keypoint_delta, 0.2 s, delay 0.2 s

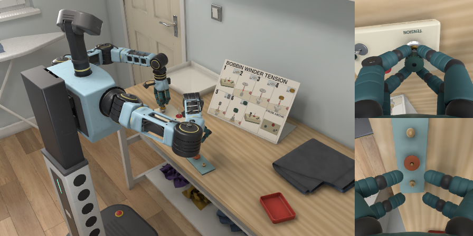R 36 938 1192, 6 100 3, 87 -7 50, 24, tips 19 -20 109, 19 20 109, -19 20 109, -19 -20 109. L -119 913 1511, 0 100 0, -40 0 92, 7, tips 19 12 131, 19 -11 131, -19 -11 131, -19 11 131. Base. Camera 1032, -3 56 83, 100 5 0

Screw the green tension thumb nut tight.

R500500500504500502496501498t500500500i500500500m500500500r500500500 L500500501488500476511500522t500500500i500500500m500500500r500501500 B500500500
